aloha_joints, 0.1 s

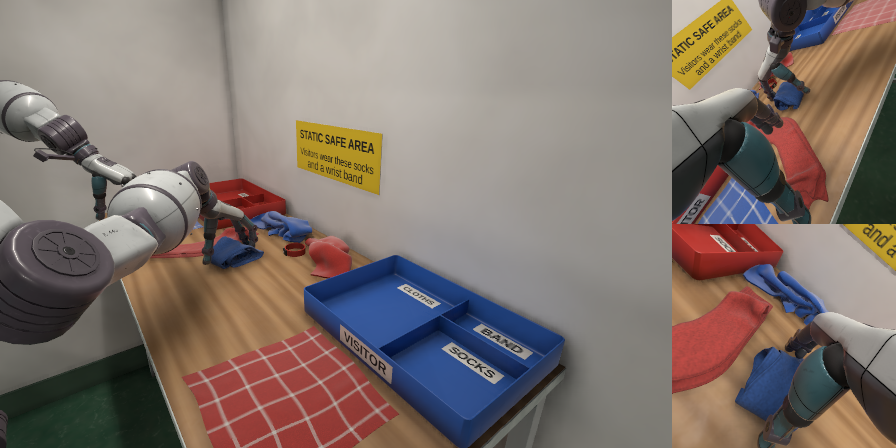R joints 48 22 -64 93 22 -66 44, 671 58 35, 0 0 -100, 94 33 0, 119, tips 21 -13 152, 30 130 153, 6 130 154. L joints 58 79 -86 131 35 -34 39, 451 252 131, 7 -5 -100, -82 57 -8, 119, tips 21 14 152, 30 -130 153, 6 -130 154. Torso joints 569. Base. Camera 382 -884 477, 54 76 -36, 82 -57 1
[1.021, 1.379, -1.495, 2.295, 0.613, -0.596, 0.689, 1.00, 0.021, 0.014, 0.152, 0.030, -0.130, 0.153, 0.006, -0.130, 0.154, 0.838, 0.389, -1.114, 1.622, 0.382, -1.153, 0.762, 1.00, 0.021, -0.013, 0.152, 0.030, 0.130, 0.153, 0.006, 0.130, 0.154, 0.569, 0.000, 0.000, 0.000]

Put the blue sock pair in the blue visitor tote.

[1.021, 1.379, -1.495, 2.295, 0.613, -0.595, 0.689, 1.00, 0.021, 0.013, 0.152, 0.030, -0.130, 0.153, 0.006, -0.130, 0.155, 0.829, 0.385, -1.116, 1.608, 0.373, -1.137, 0.762, 1.00, 0.021, -0.014, 0.152, 0.030, 0.130, 0.154, 0.006, 0.130, 0.154, 0.569, 0.000, 0.000, 0.000]
